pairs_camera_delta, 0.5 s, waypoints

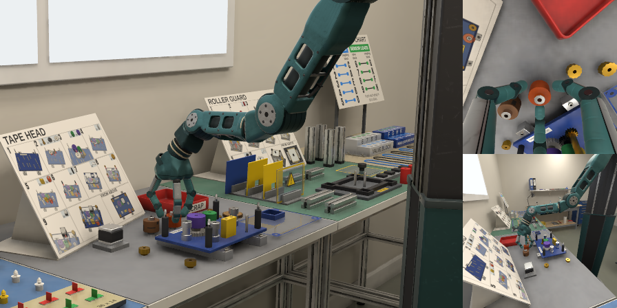R -146 150 1938, -3 98 19, 96 8 -27, 49, tips 0 -33 153, 28 16 152, -28 16 153. Base. Camera 1401, 3 -98 -19

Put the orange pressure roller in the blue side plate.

position x=+0 y=+0 z=+0 rotation rx=+0.0 ry=+0.0 rz=+0.0 grip=-25 thumb thumb_x=+0 thumb_y=+6 thumb_z=-1 index index_x=-6 index_y=-3 index_z=-2 middle middle_x=+6 middle_y=-4 middle_z=-2 | base forward=+0 left=+0 turn_left=+0.0
